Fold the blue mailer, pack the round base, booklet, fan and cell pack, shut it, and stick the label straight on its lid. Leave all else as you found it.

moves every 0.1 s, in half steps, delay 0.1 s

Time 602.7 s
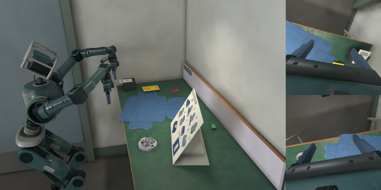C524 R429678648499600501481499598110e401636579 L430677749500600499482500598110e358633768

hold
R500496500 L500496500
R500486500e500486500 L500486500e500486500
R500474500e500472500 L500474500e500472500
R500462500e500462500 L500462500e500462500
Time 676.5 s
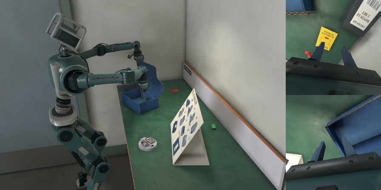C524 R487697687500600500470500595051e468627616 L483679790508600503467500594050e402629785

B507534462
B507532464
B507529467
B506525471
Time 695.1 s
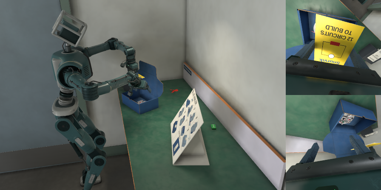C524 R488671664529571564409500541093e419630576 L471675720507600505449499586099e431618785

L538592459500494497500
L541594459500496497500
L539588463499496499500
L526554478
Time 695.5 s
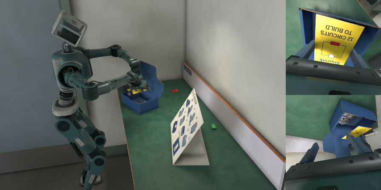C524 R488671664529571564409500541093e419630576 L478695711507600505446499584099e436629773

hold
hold
hold
hold
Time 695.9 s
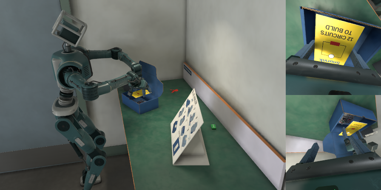C524 R488671664529571564409500541093e419630576 L481700709507600505445500583099e437634769

hold
hold
hold
L500498500
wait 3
L515528510
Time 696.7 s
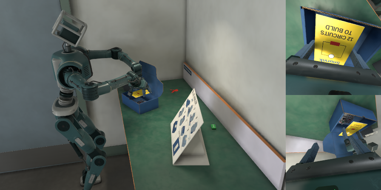C524 R488671664529571564409500541093e419630576 L481699709507600505445500583099e437634769

L526556519
L521570516
L508564506
L500550500
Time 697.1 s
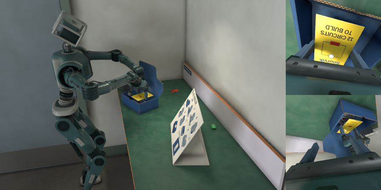C524 R488671664529571564409500541093e419630576 L484709712507600505445500583099e437639768

L500534500e502512490
L500516500
hold
L497510503503500503500
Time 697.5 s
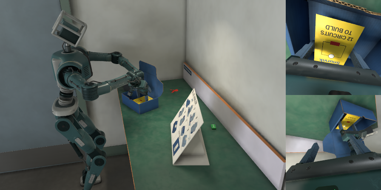C524 R488671664529571564409500541093e419630576 L485716711509600504445502583099e436642767

L499508501
L499508501504500504511
hold
L497510503503500503500
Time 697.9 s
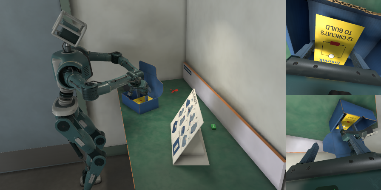C524 R488671664529571564409500541093e419630576 L485716711509600504445502583102e436642767

hold
L497502503
L497470503
L496434498
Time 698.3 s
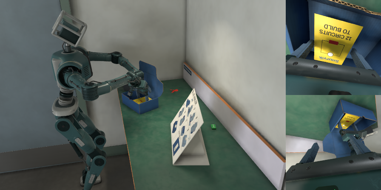C524 R488671664529571564409500541093e419630576 L485715712509600504445502583110e436642768

L486410491
L478410485
Re500502500 L485404490502500493500e500442511
L494396497503500486500e497436514
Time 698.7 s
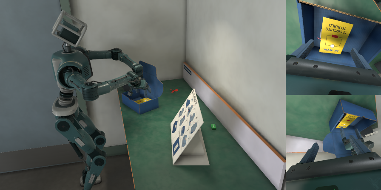C524 R488671664529571565409500540093e419630576 L482699710508600505445500584110e437634769

L497390500503500483500e493432515
Re499496499 L499392499502500484500e497462506
L500392500503500483500e490440507
L501392501503500483500e487426501
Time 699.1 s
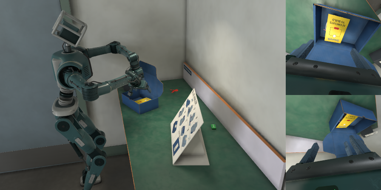C524 R488671664529571564409500541093e419630576 L481676709519598506445505584110e436622772

L500390500503500483500e484432501
L499400499503500486500e486450500
L500438500e490468498
L500480500500500497500
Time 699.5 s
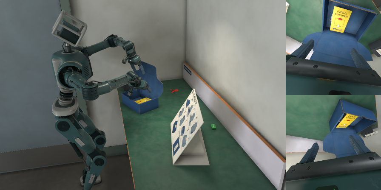C524 R488671664529571565409500541093e419630576 L481653710531595509446510584110e433608773

hold
hold
L500500500
hold
B502503496
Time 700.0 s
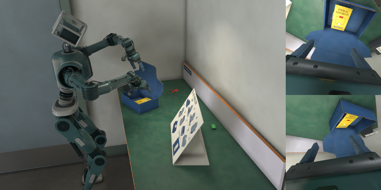C524 R488671664529571564409500541093e419630576 L481651710533594509447511584110e432607773

B508508485
B515516471
B522523458
B528528450
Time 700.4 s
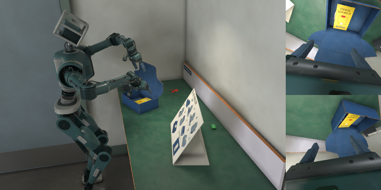C524 R490671661533571563411500546093e416630577 L485651707533594507452511587110e438607773

B530529446
B529528447
B525525453
B519519464
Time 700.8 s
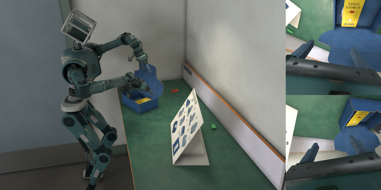C524 R494671655542571557419500559093e408630582 L497651701534594502466511593110e460607773

B511511479
hold
hold
hold
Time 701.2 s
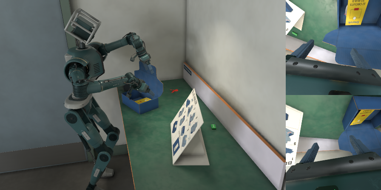C524 R495671652545571555423500563093e404630585 L500651698533594500471511595110e470607772

hold
hold
hold
hold
L508466528501508499470
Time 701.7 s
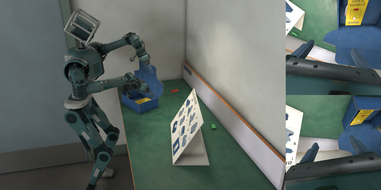C524 R494671652545571555423500563093e404630585 L500651698534594500471511595110e469607772

L518438557503516500500
L536440576503520500500
L553466579503522500500
L566498578504522499500
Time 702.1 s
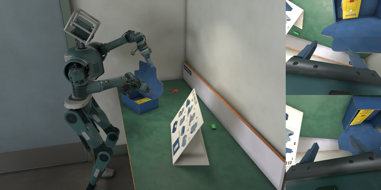C524 R494671652545571555423500563093e404630585 L504641708534594498480510598088e468604781

L572522575504520499500e496520554
L570540571503518500500
L566550567503518500500
L562560562504518499500
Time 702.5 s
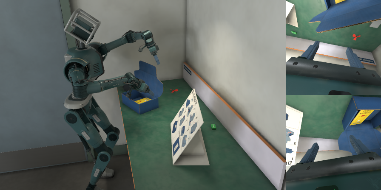C524 R495671652545571555423500563093e404630585 L519644724534594495495507600080e467608792

L558564561504516499500
L554570559503514500500
L551574559503514500500
L547576558503514497500e495538527
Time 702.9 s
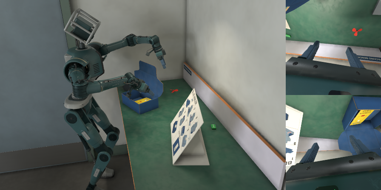C524 R495671652545571555423500563093e404630585 L531658737533594493508505600080e467617799

L542578559503514497500e494536525
L538582560503514500500e494534520
L535582557503514500500
L531582559501514499500
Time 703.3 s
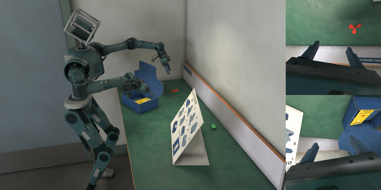C524 R494671652545571555423500563093e404630585 L541675750533594491518503598080e467626804

L525584561501514499500
L518586563501512499500
L517588561501512499500
L517586561503514500500
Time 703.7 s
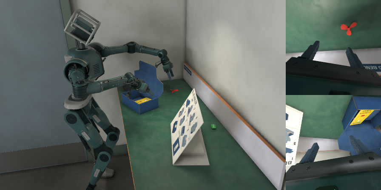C524 R495671652545571555423500563093e404631585 L546693763532594489528502596080e465635808

L516578557503512500500e497530497
L509550536501508499500e496520498
L503518511e496510501
hold
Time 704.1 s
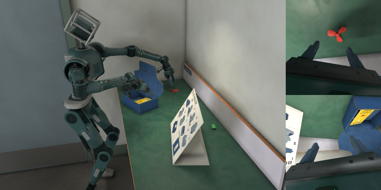C524 R495671652545571555423500563093e404630585 L549709774531594487536500593080e464642808

hold
hold
hold
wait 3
L501534499500490500500
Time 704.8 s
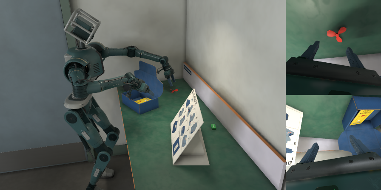C524 R495671652545571555423500563093e404630585 L549709774532594487536500593080e464642808

L501568499500482500500
L500572497
L501550499500496500500
L500534500
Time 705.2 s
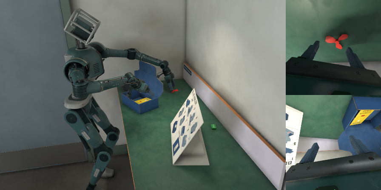C524 R495671652545571555423500563093e404630585 L550720773532594490529500596080e464648805

L500526500
L500516500
hold
hold
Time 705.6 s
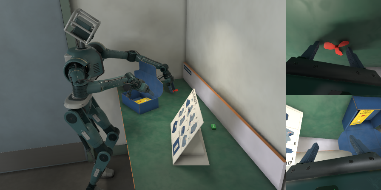C524 R495671652545571555423500563093e404630585 L550726773532594490528500596080e464651802

L500500500500500500495
hold
L500500500500500500495
hold
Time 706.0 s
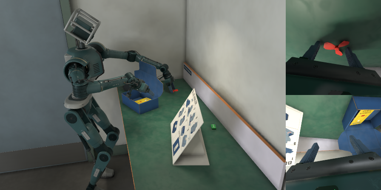C524 R495671652545571555423500563093e404630585 L550726773533594490528500596075e464651802

L500500500500500500495
hold
L500500500500500500495
hold
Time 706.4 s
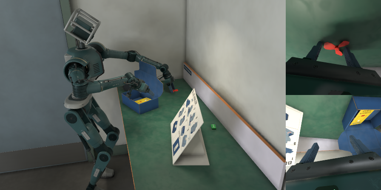C524 R495671652545571555423500563093e404630585 L550726773533594490528500596065e464651802

L500500500500500500495
hold
L500500500500500500495
hold
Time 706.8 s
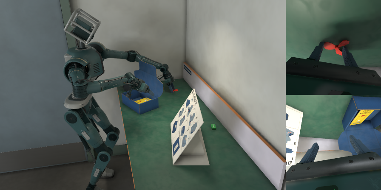C524 R495671652545571555423500563093e404630585 L550726773533594490528500596055e464651802

L499504501500500500495
hold
L499504499500500500495
hold
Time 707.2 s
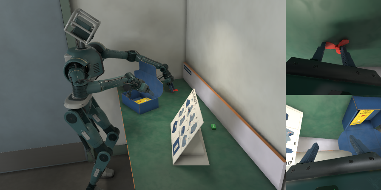C524 R495671652545571555423500563093e404630585 L550725773533594490529500596045e464651803

L500504497501500501495
hold
L499504496499500501495
hold
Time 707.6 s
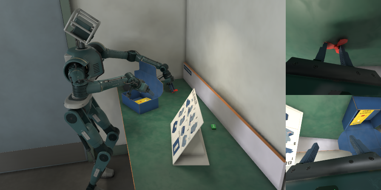C524 R494671652545571555423500563093e404630585 L550725774533594491528499596036e465650802

L497506497499500501495
hold
L497506497499502501495
hold
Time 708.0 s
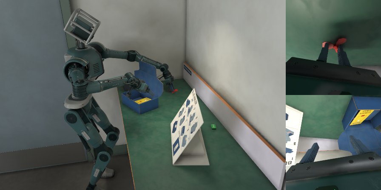C524 R494671652545571555423500563093e404630585 L550725774533594491528500596027e464650803

L497506494499500501495
hold
L499506496500500500495
hold
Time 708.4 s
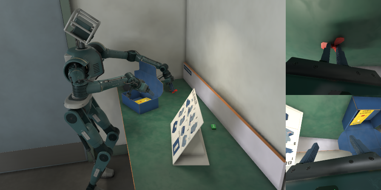C524 R494671652545571555423500563093e404630585 L550725774533594491528500596018e464650803

L499506496499502501496
hold
L499502496499500501496
L496484496e504484507
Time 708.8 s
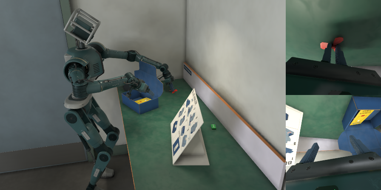C524 R494671652545571555423500563093e404630585 L550725774533594490528500596013e464651803

L494462497
L494448503500500500505
L494450503
L497470503
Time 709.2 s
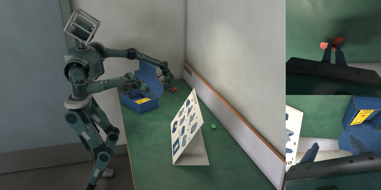C524 R495671652545571555423500563093e404630585 L549718773533594490528500596013e464646806

hold
hold
hold
hold
L489460480501500501500
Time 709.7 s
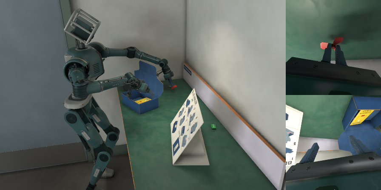C524 R495671652545571555423500563093e404630585 L548715774533594490528500596013e464644808

L478420463501498504500
L474398455501496504500
L474402455500496506500e503448503
L474404455500498506500
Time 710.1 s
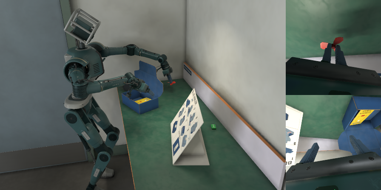C524 R494671652545571555423500563093e404630585 L545701767531595491527500596013e464638810

L470404454500498506500
L463406452501498504500
L460408452503496506500
L456412451501496507500e505454485
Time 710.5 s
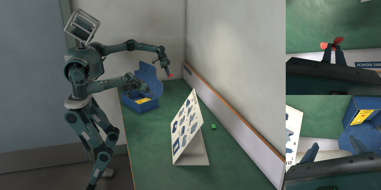C524 R495671652545571555423500563093e404630585 L538681758528596492525500597013e464628809

L455414449500496506500e503452483
L452414449500496506500
L452416449501498507500
L446420449501498507500
